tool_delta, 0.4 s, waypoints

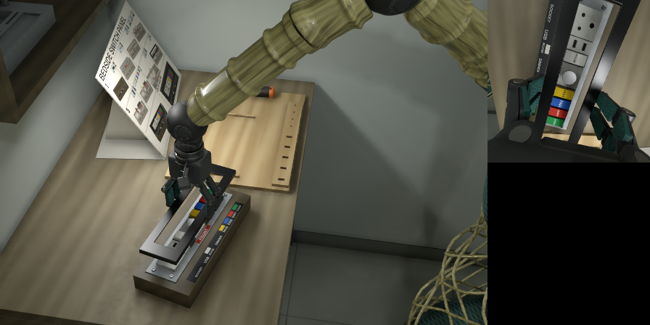R -114 976 988, 0 100 -1, -92 0 39, 87. Base. Camera 1868, 0 65 76, 100 0 0

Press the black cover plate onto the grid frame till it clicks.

R515493509500500501490 B500500500
